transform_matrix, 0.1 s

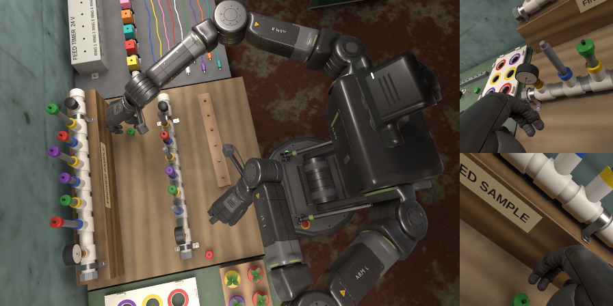R 721 -218 52, -1 0 -100, 100 0 -1, 36, tips 15 22 124, 23 73 125, 6 72 125, -10 40 65, -21 39 59. L 457 101 111, 0 0 -100, -86 -50 0, 40, tips 15 -19 124, 24 -74 125, 6 -75 126, -10 -40 66, -21 -39 59. Base. Camera 464 193 991, -6 -27 -96, -98 19 0
right matrix: 0.004 1.000 -0.006 0.721 1.000 -0.004 0.003 -0.218 0.003 -0.006 -1.000 0.052; gripper: 0.036; thumb: 0.015 0.022 0.124; index: 0.023 0.073 0.125; middle: 0.006 0.072 0.125; ring: -0.010 0.040 0.065; little: -0.021 0.039 0.059
left matrix: 0.502 -0.865 -0.002 0.457 -0.865 -0.502 -0.003 0.101 0.002 0.004 -1.000 0.111; gripper: 0.040; thumb: 0.015 -0.019 0.124; index: 0.024 -0.074 0.125; middle: 0.006 -0.075 0.126; ring: -0.010 -0.040 0.066; little: -0.021 -0.039 0.059
base: 0.000 0.000 0.000

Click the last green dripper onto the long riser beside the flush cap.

right matrix: 0.004 1.000 0.000 0.721 1.000 -0.004 0.004 -0.218 0.004 0.000 -1.000 0.050; gripper: 0.040; thumb: 0.015 0.019 0.125; index: 0.023 0.075 0.126; middle: 0.006 0.074 0.126; ring: -0.010 0.041 0.066; little: -0.022 0.039 0.059
left matrix: 0.502 -0.865 -0.003 0.456 -0.865 -0.502 -0.003 0.101 0.001 0.004 -1.000 0.111; thumb: 0.015 -0.019 0.125; index: 0.024 -0.075 0.125; ring: -0.010 -0.040 0.067
